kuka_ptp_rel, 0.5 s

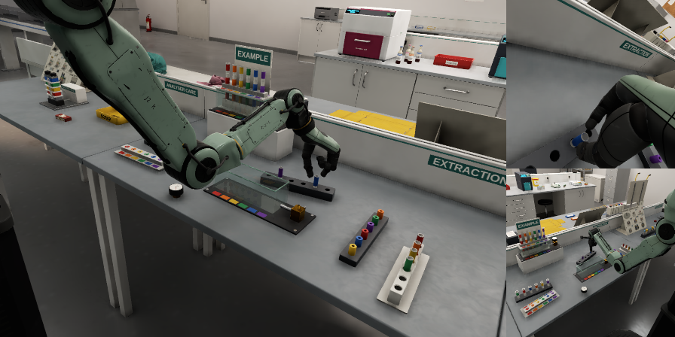R joints -5 26 83 -22 -80 36, 739 -5 81, 0 0 -100, 84 -54 0, 12, tips 19 34 149, 21 77 150, 8 53 90, -13 48 80. Torso joints 685. Base. Camera -93 -591 587, 61 65 -45, 74 -66 5

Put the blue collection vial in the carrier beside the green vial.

PTP_REL {A1 0.03, A2 -0.54, A3 -1.72, A4 -0.11, A5 2.24, A6 0.93}
GRIP(0.0)
SET_thumb({thumb_x 0.8, thumb_y 9.7, thumb_z 0.0})
SET_index({index_x 1.2, index_y -9.1, index_z 1.0})
